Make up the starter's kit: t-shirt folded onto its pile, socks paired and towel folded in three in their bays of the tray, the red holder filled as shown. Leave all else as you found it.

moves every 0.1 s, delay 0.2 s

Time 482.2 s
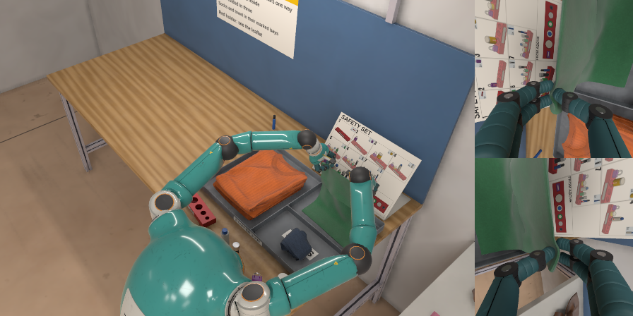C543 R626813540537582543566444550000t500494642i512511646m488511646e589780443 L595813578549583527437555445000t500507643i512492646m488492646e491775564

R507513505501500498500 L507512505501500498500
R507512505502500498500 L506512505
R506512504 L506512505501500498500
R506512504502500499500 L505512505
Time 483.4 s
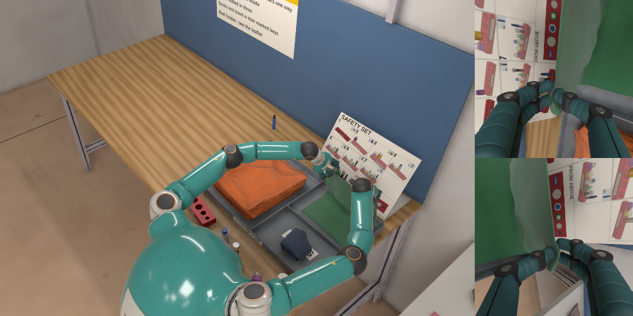C543 R633827546540579546564440547000t500494642i512511646m488511646e588788447 L602828584554579530440561448000t500507643i512492646m488492646e495784562

hold
hold
hold
hold
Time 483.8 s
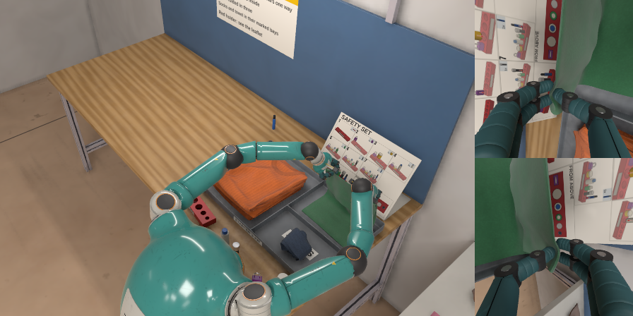C543 R633827546540579546564440547000t500494642i512511646m488511646e588788447 L602828584554579530440561448000t500507643i512492646m488492646e496784562

R500502500 L499503500
R500505500 L499505500499500501500
R499509499499500501500 L499508500
R499510498 L499510499499500501500
R498511498499500501500 L498511499499500502500
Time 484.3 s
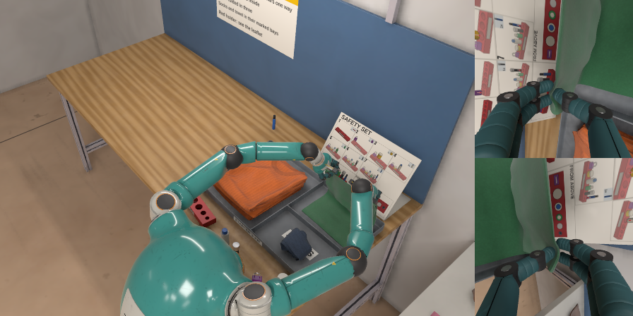C543 R633829546540579546564440548000t500494642i512511646m488511646e588789448 L602830584553579529440560447000t500507643i512492646m488492646e496785562

R497510497498500501500 L497510498499500502500
R495510496498500502500 L495509497499500502500
R494509496498500502500 L494509496499500502500
R494508495498500502500 L493508495499500502500
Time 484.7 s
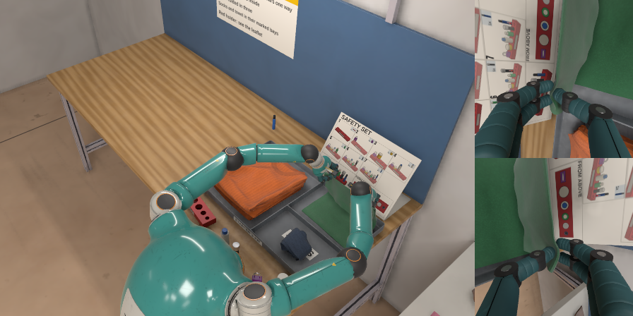C543 R632833545539581545565442549000t500494642i512511646m488511646e588790447 L601834584552581528439558446000t500507643i512492646m488492646e496787562

R493507493498500501500 L493507494499500502500
R492507492498500501500 L492506493499500502500
R492507493498500502500 L492507493498500502500
R492507494498500502500 L492507494498500502500
